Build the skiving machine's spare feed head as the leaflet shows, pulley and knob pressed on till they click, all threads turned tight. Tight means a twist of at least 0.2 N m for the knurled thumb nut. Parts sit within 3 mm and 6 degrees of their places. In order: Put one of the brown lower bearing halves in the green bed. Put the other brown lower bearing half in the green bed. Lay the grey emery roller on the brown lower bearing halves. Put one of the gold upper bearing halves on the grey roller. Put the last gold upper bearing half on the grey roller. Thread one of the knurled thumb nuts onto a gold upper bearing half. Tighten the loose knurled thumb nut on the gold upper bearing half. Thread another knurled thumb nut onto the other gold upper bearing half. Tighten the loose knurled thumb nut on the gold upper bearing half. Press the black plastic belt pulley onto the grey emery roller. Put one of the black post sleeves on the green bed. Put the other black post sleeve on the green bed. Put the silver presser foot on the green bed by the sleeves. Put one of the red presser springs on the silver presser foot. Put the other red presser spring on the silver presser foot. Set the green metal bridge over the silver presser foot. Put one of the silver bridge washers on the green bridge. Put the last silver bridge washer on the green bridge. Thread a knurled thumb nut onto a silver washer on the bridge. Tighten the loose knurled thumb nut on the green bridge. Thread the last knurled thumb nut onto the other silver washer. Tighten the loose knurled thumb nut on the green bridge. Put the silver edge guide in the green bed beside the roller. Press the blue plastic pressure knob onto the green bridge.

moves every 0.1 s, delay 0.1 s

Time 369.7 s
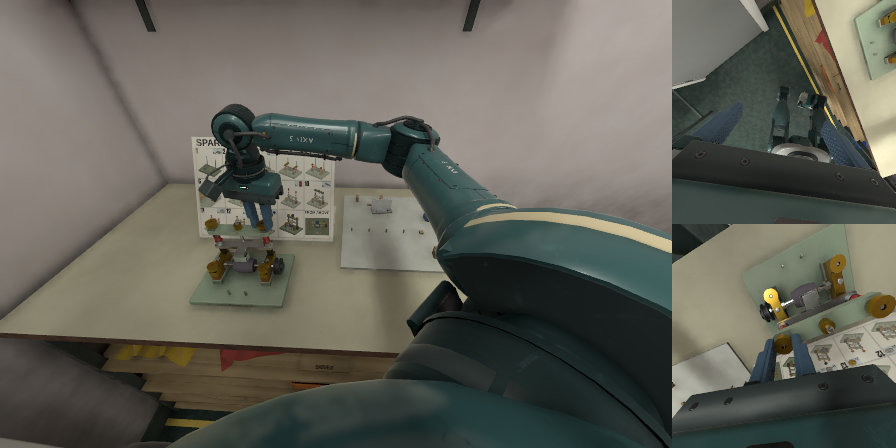C540 R456583345499600500410500544023e532538347 L419543249500600501573499568110e386502183 E458540

R500500500500557500500
R500500500499558500500
R500500500499557501500e501498500
R500500500499557500500
R500500500499557500500
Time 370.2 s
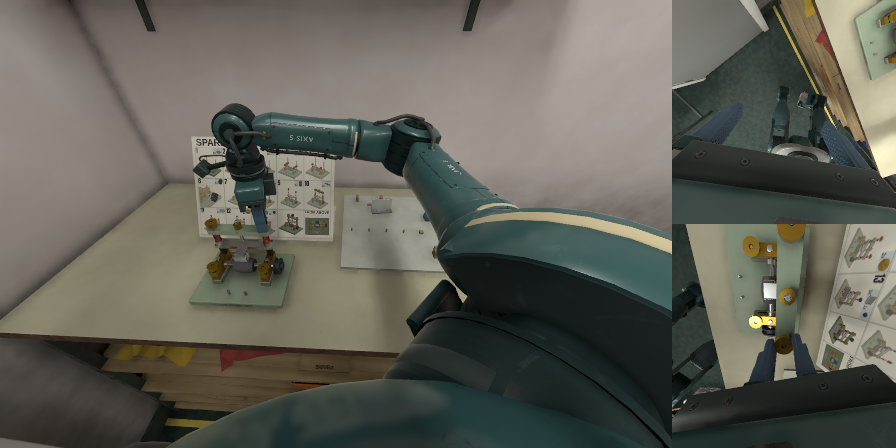C540 R456583345499600500497500600023e532537347 L419543249500600501573499568110e386501183 E458540

R500500500499557500500
R500500500499558500500
R500500500499557501500e501497500
R500500500499558501500
R500500500499557501500
